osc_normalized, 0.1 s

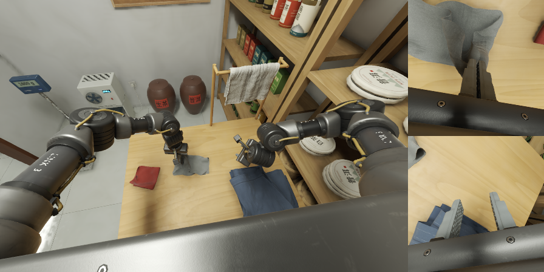R 460 -245 985, 57 0 -82, 64 -63 44, 42. L 521 68 897, 6 0 -100, 23 97 2, 2. Base. Head -9 54. Camera 122 -11 1625, 58 -9 -81, -15 -99 0

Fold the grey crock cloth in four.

[0.000, 0.000, 0.000, 0.000, 0.000, 0.000, 0.24, 0.005, 0.048, -0.034, 0.000, 0.000, 0.000, 0.90, 0.000, 0.000, 0.000, 0.000, 0.000]
